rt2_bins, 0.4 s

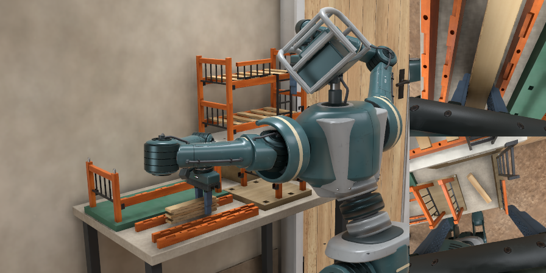R 328 -209 1121, -1 0 -100, 0 -100 0, 110. L 298 280 811, 0 0 -100, 100 1 0, 29. Base. Camera -951 1209 1406, 78 -59 -23, -61 -79 -4

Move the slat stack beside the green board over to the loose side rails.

0 128 128 128 128 128 128 0 128 128 113 128 128 128 213 128 128 128
